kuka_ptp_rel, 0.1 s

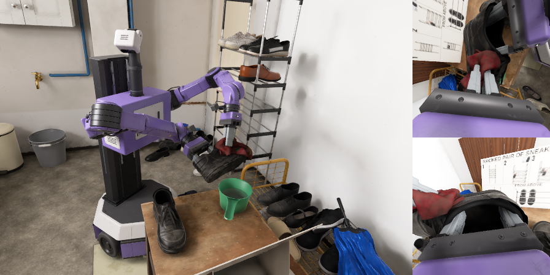R joints 122 29 59 126 -114 -102 -28, 545 -91 766, 95 -13 -30, -16 -98 -7, 75. L joints 126 21 68 80 111 74 -95, 561 -10 824, 20 -42 -89, -79 47 -40, 10. Torso joints 419. Base. Camera 951 -834 1277, -46 77 -43, 84 54 6

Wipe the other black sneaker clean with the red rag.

R: PTP_REL {A1 0.02, A2 -0.02, A3 0.19, A4 -0.26, A5 0.57, A6 0.24, A7 -0.27}
R: GRIP(94.0)
L: PTP_REL {A1 -0.85, A2 -4.45, A3 0.78, A4 -3.77, A5 -0.07, A6 0.18, A7 1.14}
L: GRIP(6.2)
